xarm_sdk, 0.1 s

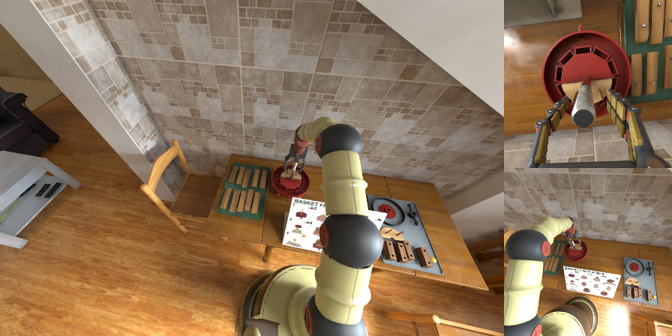R 735 5 895, -1 0 -100, 18 98 0, 80. Base. Camera 57 199 1749, 61 6 -79, 9 -100 0
arm.set_servo_cartesian([735.0, 5.5, 895.1, 179.8, -0.4, 169.9])
arm.set_gripper_position(518)
base.move(0.0, 0.0, 0.0)

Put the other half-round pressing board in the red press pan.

arm.set_servo_cartesian([734.4, 2.4, 917.4, 179.9, -0.5, 168.9])
